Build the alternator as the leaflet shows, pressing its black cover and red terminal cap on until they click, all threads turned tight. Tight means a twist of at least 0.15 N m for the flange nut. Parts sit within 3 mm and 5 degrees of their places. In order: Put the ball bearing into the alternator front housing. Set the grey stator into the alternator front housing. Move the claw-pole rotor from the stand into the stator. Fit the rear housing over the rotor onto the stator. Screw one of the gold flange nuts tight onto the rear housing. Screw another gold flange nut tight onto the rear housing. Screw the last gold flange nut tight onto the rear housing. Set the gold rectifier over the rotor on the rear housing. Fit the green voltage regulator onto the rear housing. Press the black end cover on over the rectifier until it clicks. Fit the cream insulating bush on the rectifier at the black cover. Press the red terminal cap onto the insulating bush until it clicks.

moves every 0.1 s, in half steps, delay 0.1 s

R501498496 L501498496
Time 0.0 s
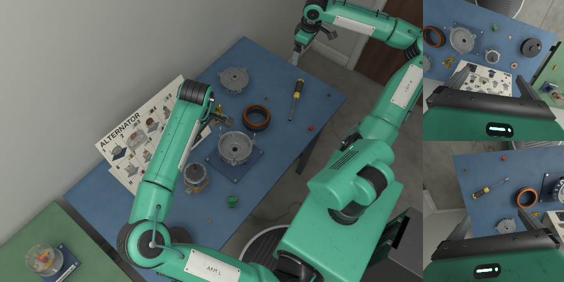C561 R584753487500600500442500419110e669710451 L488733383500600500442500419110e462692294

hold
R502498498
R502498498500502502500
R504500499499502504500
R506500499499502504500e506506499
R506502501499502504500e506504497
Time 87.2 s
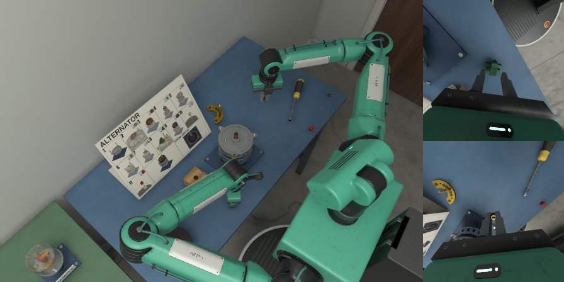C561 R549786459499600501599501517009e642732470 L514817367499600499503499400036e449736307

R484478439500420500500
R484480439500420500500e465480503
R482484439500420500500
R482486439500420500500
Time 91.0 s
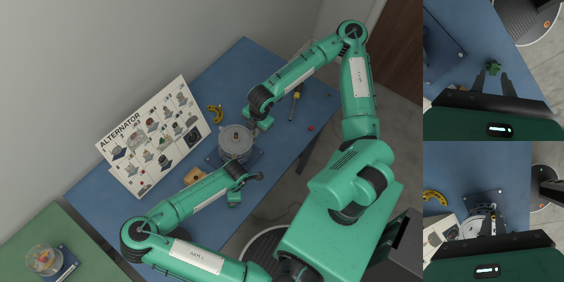C561 R538789422499600500566500425009e615719471 L514817367499600499503499400036e449736307

R498500498500612500500e495488495
R498500498500612500500
R498500498500612500500
R498498498500610500500e495484495
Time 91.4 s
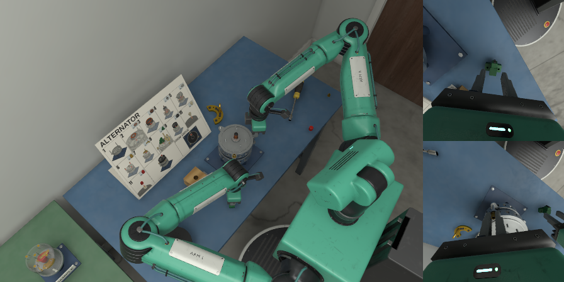C561 R538789422499600500490500401009e615717470 L514817367499600499503499400036e449736307

R498498498500610500500
R498498500500612500500
R498498500500612500500e495484493
R498498500502612500500
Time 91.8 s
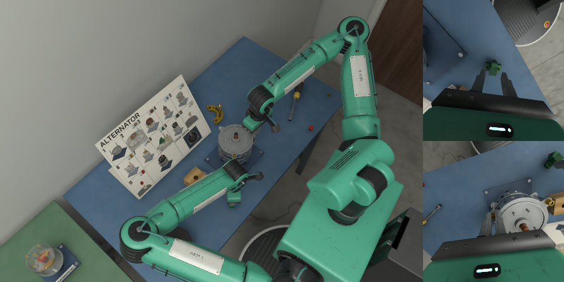C561 R538789422499600500421499439009e615714469 L514817367499600499503499400036e449736307

R498498500502612500500
R500498500500612500500e495480491
R500498500500612500500
R500498500502602500500
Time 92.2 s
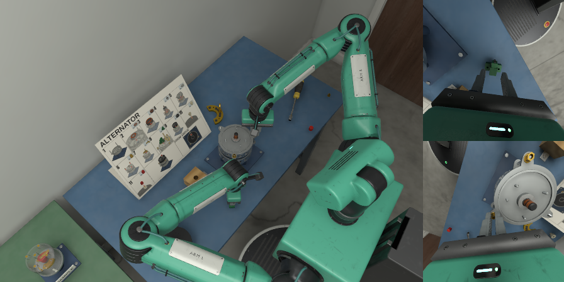C561 R538789422500600500401500516009e614710468 L514817367499600499503499400036e449736307

R500498500502584500500
R500498500500556500500
R500498500502526500500
hold
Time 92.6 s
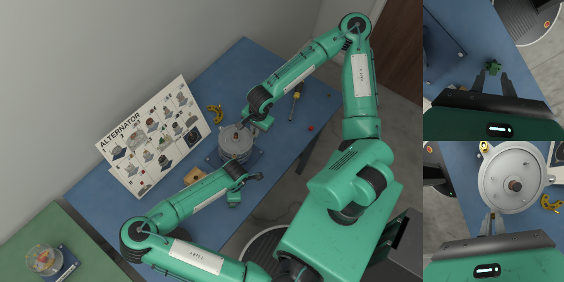C561 R538789422500600500423500564009e614708467 L514817367499600499503499400036e449736307

hold
R500498500500500500510
R500498500500498500509
hold
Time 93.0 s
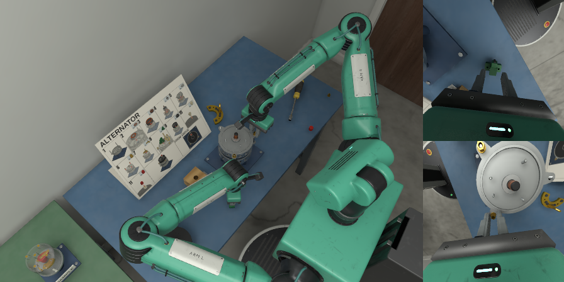C561 R538789422500600500424500565019e614708467 L514817367499600499503499400036e449736307

hold
R501496496502492500500e494494497
R501496496502454500500e496500499
R501496496500412500500
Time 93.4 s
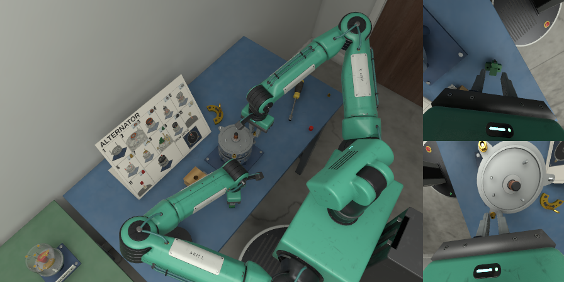C561 R538789422500600501419499559018e614708467 L514817367499600499503499400036e449736307

R500496498500392500500e501518508
R502498500500388500500
R500498498500388500500e499516506
R501500496500388500500
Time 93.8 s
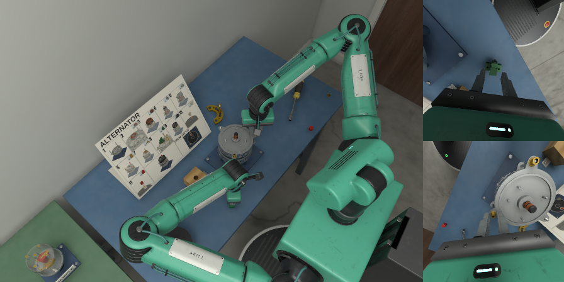C561 R538789422499600501401499485018e615711468 L514817367499600499503499400036e449736307

R501498496500388500500e497514506
R501498496500388500500
R500498498500388500500
R500498498500386500500e497514504
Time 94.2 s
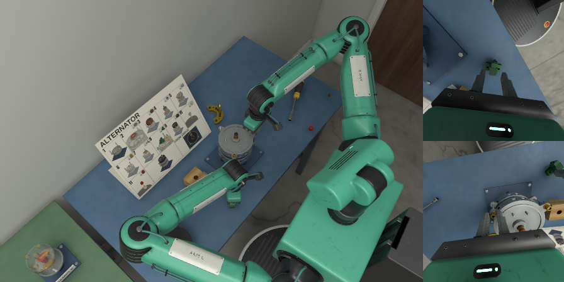C561 R537789422499600500444499417018e615714469 L514817367499600499503499400036e449736307

R500498498502386500500
R501498496502388500500
R501498496500388500500e497512504
R500498498500388500500
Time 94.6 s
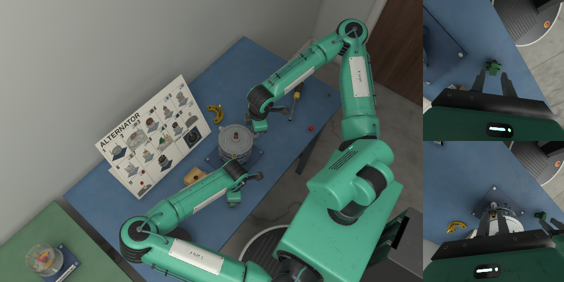C561 R538789422499600500524500403018e615718470 L514817367499600499503499400036e449736307

R500498498500388500500e497510504
R503500496500388500500
R501498496500388500500e496510503
R501498496502386500500
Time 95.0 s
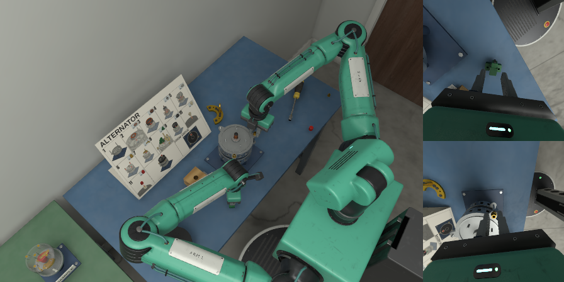C561 R538789422499600499588500452018e615720471 L514817367499600499503499400036e449736307

R500498498502386500500e496510503
R502498498500388500500
R500498498500388500500e496508501
R501498496500386500500
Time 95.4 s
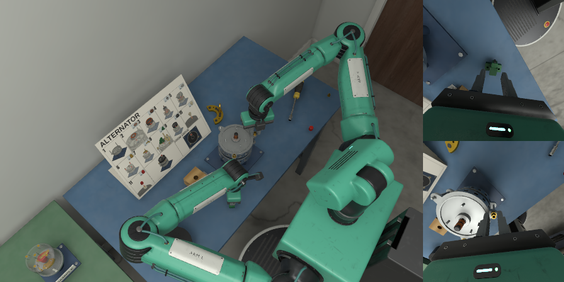C561 R538789422500600500594500533018e615722472 L514817367499600499503499400036e449736307

R501498496500386500500
R500498498500392500500e499510504
R500498498500408500500
R500498498500428500500
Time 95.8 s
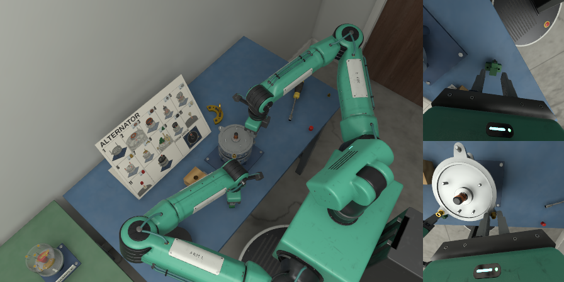C561 R538789422500600500541500591018e614725472 L514817367499600499503499400036e449736307

R501498496500460500500
R500498498
R502498498500498500500
R502498498500500500482
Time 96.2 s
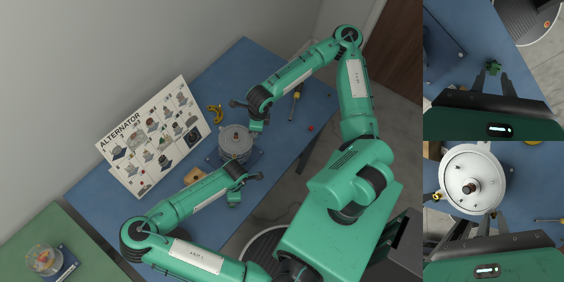C561 R537789422500600500517500598018e614726473 L514817367499600499503499400036e449736307

R501498496
hold
hold
R500498498500508500500
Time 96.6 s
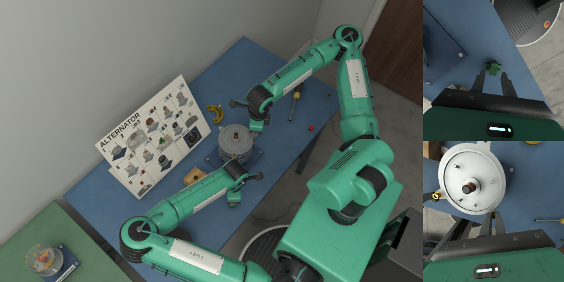C561 R538789422500600500517500599009e614726473 L514817367499600499503499400036e449736307

R500498498500546500500e498492498
R500498498502588500500
R500498498502608500500e498488498
R500498498500612500500
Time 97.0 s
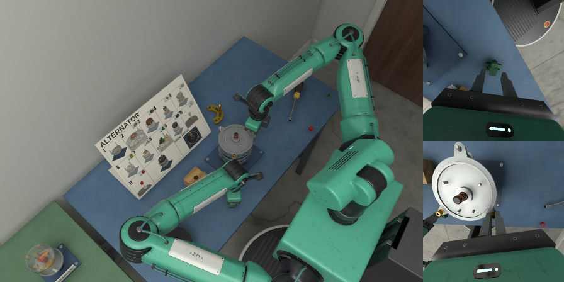C561 R538789422500600500557500582009e614725472 L514817367499600499503499400036e449736307

R500498498500612500500e499488496
R500498498502612500500
R500498498502612500500
R498498498500614500500e498488498
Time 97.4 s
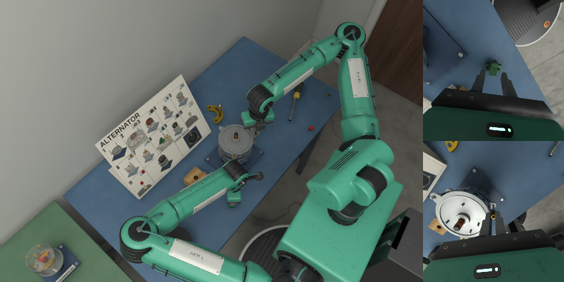C561 R538789422500600500599500514009e615722472 L514817367499600499503499400036e449736307

R498498498500614500500
R498498498502612500500e498486498
R498498498500612500500
R498498498500612500500e497486496
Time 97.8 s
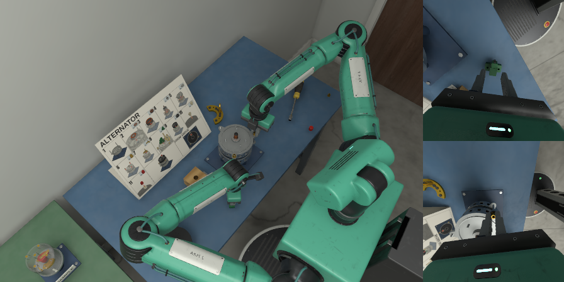C561 R538789422499600500577500436009e615720471 L514817367499600499503499400036e449736307

R498498498500612500500
R498498498502614500500e495484495
R498498498502614500500
R498498498500612500500e497484496
